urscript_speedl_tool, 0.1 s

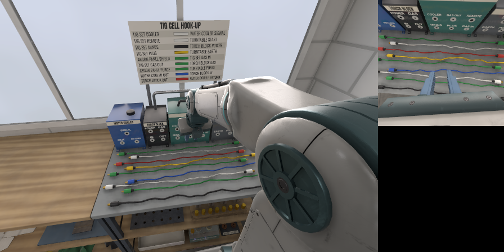R 8 415 479, -11 92 37, 96 0 28, 26. Base. Head -11 37. Camera 653, 0 60 80, 100 0 0

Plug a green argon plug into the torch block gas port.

speedl(in_tool([0.055, -0.132, 0.231, 0.04, 0.27, -0.05]), a=5)
rq_move(195)
set_base([0.000, 0.000, 0.00])
set_head([0.00, 0.00])
